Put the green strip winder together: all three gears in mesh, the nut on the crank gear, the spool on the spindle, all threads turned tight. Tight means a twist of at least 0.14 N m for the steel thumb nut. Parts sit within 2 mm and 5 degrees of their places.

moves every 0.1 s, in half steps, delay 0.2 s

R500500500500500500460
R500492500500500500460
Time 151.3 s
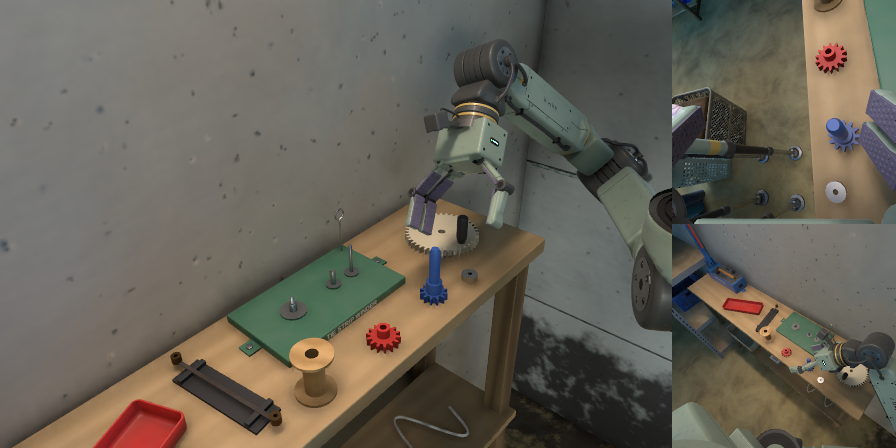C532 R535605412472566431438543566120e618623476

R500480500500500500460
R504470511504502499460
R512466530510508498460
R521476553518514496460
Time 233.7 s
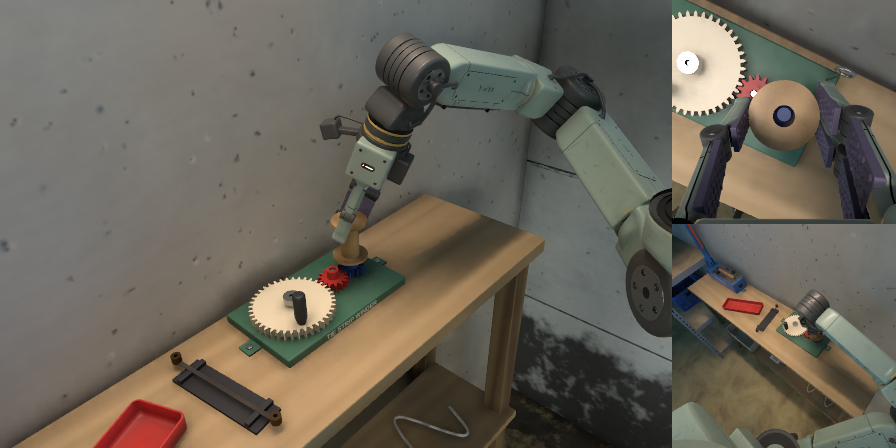C532 R500611430464593513535501594051e589587472

R500500500500500500520
hold
hold
hold
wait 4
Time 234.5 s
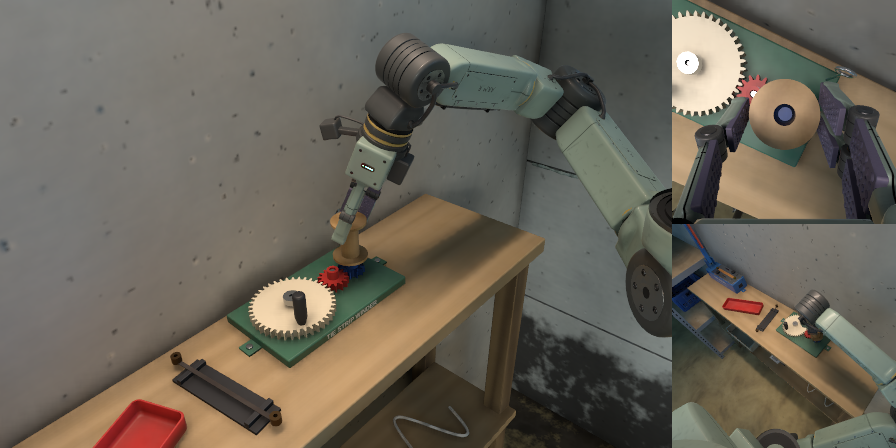C532 R500611430464593513535501594064e589587472

R500492500
R500480500
R504460497
R511436494
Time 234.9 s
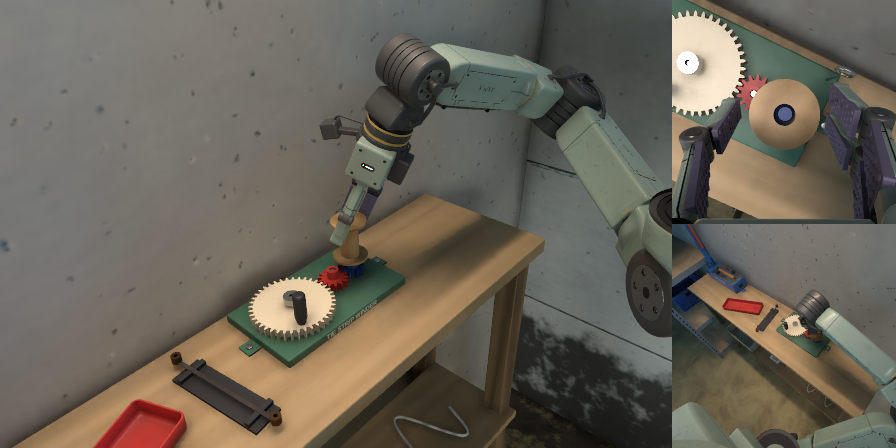C532 R500609430464593513535501594072e589586472

R520418490
R530414488e503462485
R532426487
R528440486
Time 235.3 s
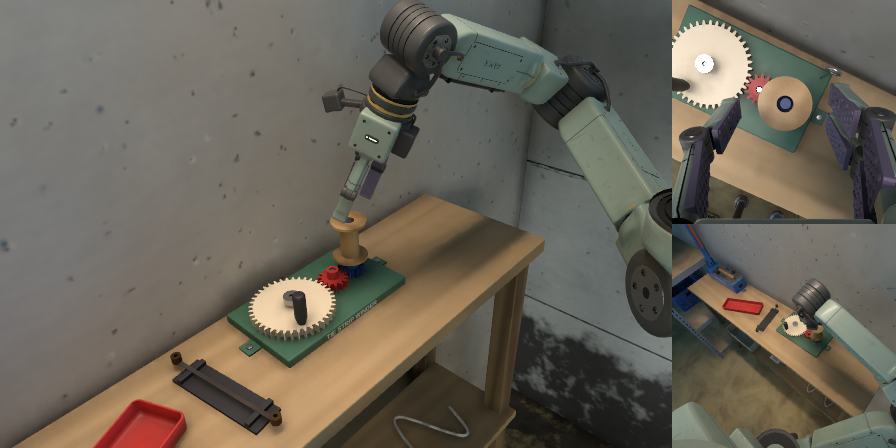C532 R503596429464593513535501594071e590579469

R522456489
R515470493
R507484496
hold
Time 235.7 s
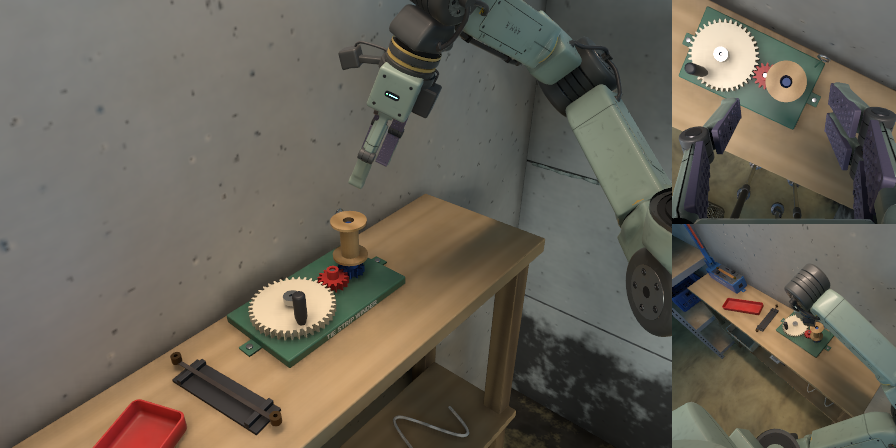C532 R509584426464593513535501594071e591574467

R502498500
hold
hold
hold
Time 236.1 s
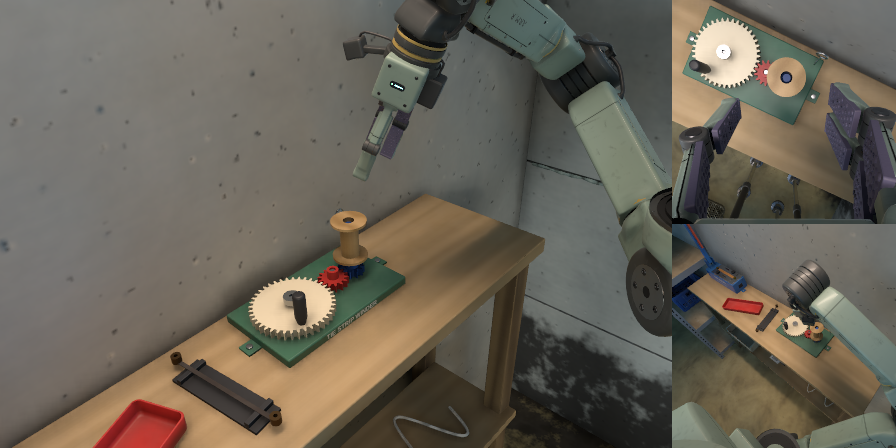C532 R509583426464593513535501594071e591573467

hold
hold
hold
hold
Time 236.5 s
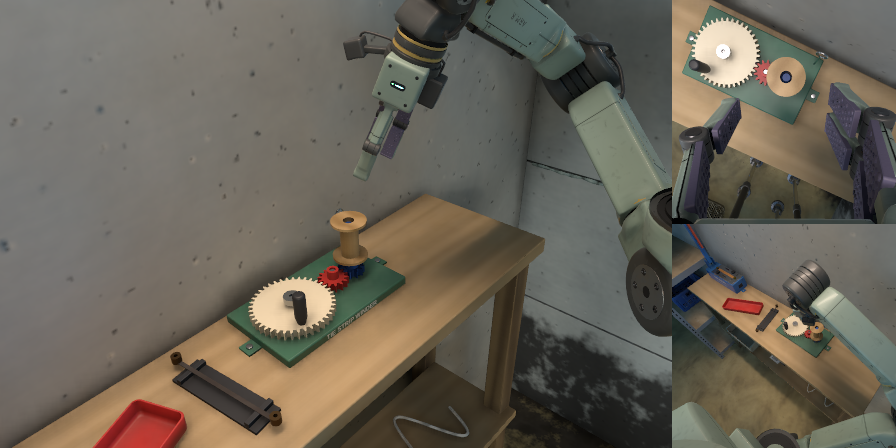C532 R509583426464593513535501594071e591573467

hold
hold
hold
hold
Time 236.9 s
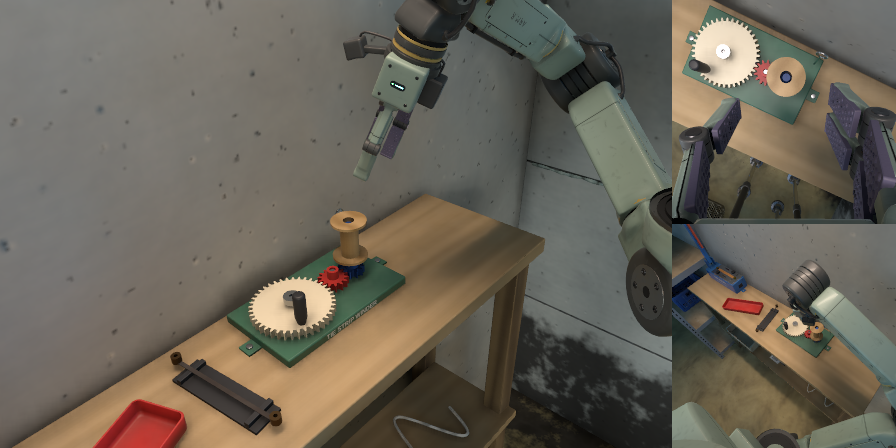C532 R509583426464593513535501594071e591573467

done
